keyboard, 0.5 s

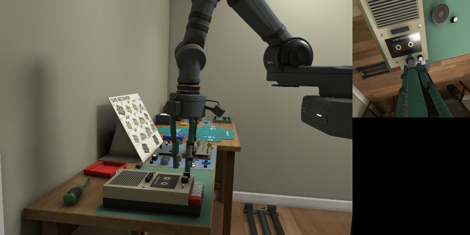R 30 237 794, -2 100 1, -36 -1 93, 32. Base. Camera 350, 0 13 99, 100 -3 0

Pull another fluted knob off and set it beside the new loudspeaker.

> d3 f3 s12
